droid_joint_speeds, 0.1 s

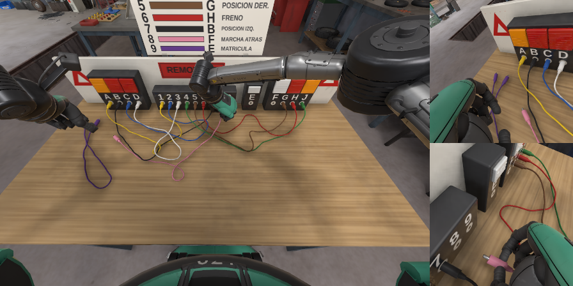R joints 103 8 -113 75 -104 85 -15, 585 -21 49, 34 24 -91, 6 -97 -24, 1, tips 19 35 106, 19 56 108, 7 45 62, -10 44 55, -22 42 50. L joints 117 92 -111 135 -129 82 -79, 435 352 138, 19 -16 -97, -64 -77 0, 13, tips 17 -27 107, 17 -66 108, 6 -43 74, -9 -40 66, -22 -39 59. Torso joints 255. Base. Head 0 46. Camera 128 0 451, 61 0 -79, 0 -100 0

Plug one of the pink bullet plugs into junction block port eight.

[-0.11, -0.12, 0.06, -0.40, 0.15, 0.02, -0.25, 1.00, 0.000, 0.000, 0.000, 0.000, 0.000, 0.000, 0.000, 0.000, 0.000, 0.000, 0.000, 0.000, 0.000, 0.000, 0.000, 0.00, 0.00, 0.00, -0.01, 0.00, 0.00, 0.00, 0.86, 0.000, 0.000, 0.000, 0.000, 0.000, 0.000, 0.000, 0.000, 0.000, 0.000, 0.000, 0.000, 0.000, 0.000, 0.000, 0.000, 0.000, 0.000, 0.00, 0.00, 0.00]
